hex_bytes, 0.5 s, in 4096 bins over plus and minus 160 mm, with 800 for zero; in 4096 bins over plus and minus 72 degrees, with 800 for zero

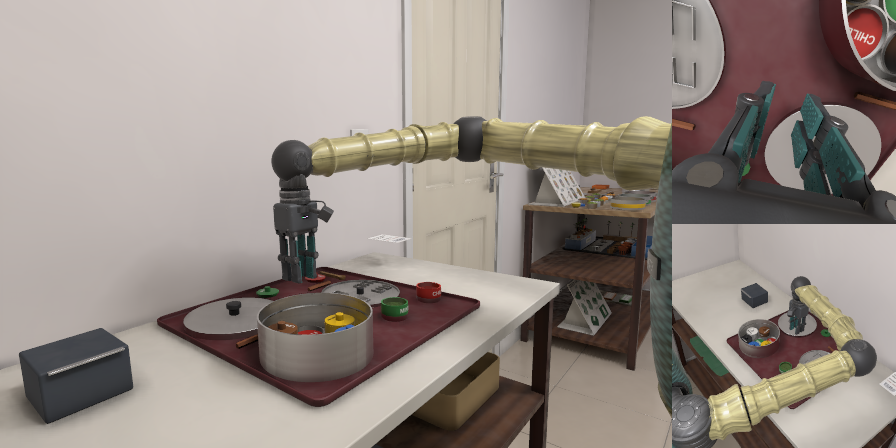R -88 256 912, 1 100 -1, -67 0 -74, 30. Base. Camera 361, -1 17 99, 100 4 0

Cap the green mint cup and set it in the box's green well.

267675920800800800BC4800800800
